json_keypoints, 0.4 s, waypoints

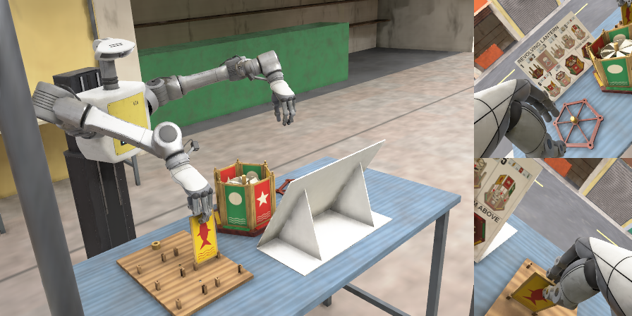R 742 -453 163, 0 0 -100, 92 -38 0, 0, tips 17 41 134, 26 56 136, 7 56 135, -11 43 68. L 725 178 252, 0 0 -100, -82 57 0, 40, tips 14 -23 134, 26 -78 135, 7 -79 135, -11 -43 71. Base. Camera 1340 -1319 728, -45 82 -36, 89 46 -7
{"right": {"points": [742.2, -452.5, 282.7, 732.9, -448.7, 162.7, 751.4, -456.4, 162.7], "thumb": [16.9, 40.6, 134.4], "index": [25.5, 56.2, 135.6], "middle": [6.7, 56.0, 135.5], "ring": [-11.0, 43.4, 68.3]}, "left": {"points": [725.1, 177.9, 371.7, 700.7, 194.8, 251.7, 749.7, 160.9, 251.7], "thumb": [14.0, -23.0, 134.4], "index": [26.0, -78.5, 135.4], "middle": [7.1, -79.1, 135.4], "ring": [-10.6, -43.3, 71.1]}, "base": [0.0, 0.0, 0.000]}

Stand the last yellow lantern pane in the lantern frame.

{"right": {"points": [741.6, -453.0, 312.0, 732.0, -449.4, 192.0, 750.9, -457.2, 192.0], "thumb": [17.9, 55.6, 129.4], "index": [23.4, 48.4, 132.7], "middle": [5.7, 48.1, 131.6], "ring": [-11.0, 44.6, 63.1]}, "left": {"points": [724.8, 178.1, 371.9, 700.3, 195.0, 251.9, 749.5, 160.9, 251.9], "thumb": [14.2, -22.3, 134.3], "ring": [-10.8, -43.1, 71.4]}}
